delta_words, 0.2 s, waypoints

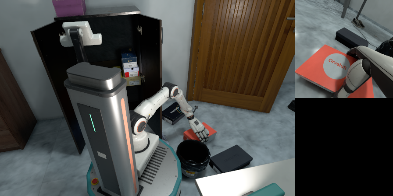R 427 1228 1191, 15 98 16, 56 5 -83, 136, tips 21 -22 170, 30 158 170, 5 157 174, -18 157 169, -40 163 134. Base. Camera 1315, -3 56 83, 100 5 0

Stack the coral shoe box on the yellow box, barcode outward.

R up 5 tipaway 0 close 1t498525505i500491503m500489501r501494502l500498501 B500500500
